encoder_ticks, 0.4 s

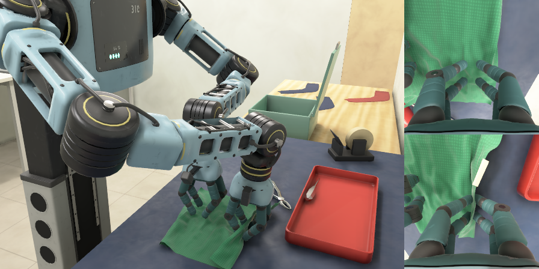R joints 59 23 -84 85 69 -82 60, 437 -55 29, -11 5 -99, 99 2 -11, 0, tips 18 -4 131, 19 8 133, -19 7 132, -19 -5 132. L joints 53 14 -90 102 53 -89 89, 323 -24 33, 0 1 -100, -100 -1 0, 14, tips 19 15 131, 19 -15 131, -19 -15 132, -19 15 131. Torso joints 811. Base. Camera 623 -688 485, -39 85 -35, 91 42 1
2723,2312,1094,3014,2837,1115,2735,0,18,-4,131,19,8,133,-19,7,132,-19,-5,132,2656,2211,1026,3212,2656,1031,3060,14,19,15,131,19,-15,131,-19,-15,132,-19,15,131,811,0,0,2048

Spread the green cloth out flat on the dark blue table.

2721,2308,1093,3008,2835,1118,2733,0,18,29,106,19,-40,88,-19,-37,90,-19,39,89,2638,2208,1005,3186,2634,1062,3055,14,19,15,131,19,-15,131,-19,-15,132,-19,15,131,811,0,0,2048
